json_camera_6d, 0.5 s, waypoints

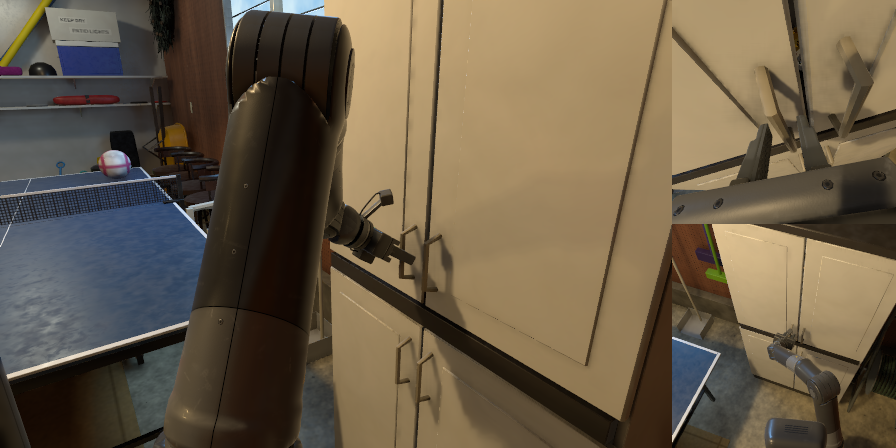R 144 68 864, 75 38 54, 47 28 -84, 32. Camera 1362, -2 -95 -32
{"arm": {"position": [0.144, 0.068, 0.864], "rotation": [0.465, -0.885, -0.033, 0.466, 0.276, -0.841], "gripper": 0.032}}

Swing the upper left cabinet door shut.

{"arm": {"position": [0.083, 0.038, 0.819], "rotation": [0.465, -0.885, -0.033, 0.466, 0.276, -0.841], "gripper": 0.062}}
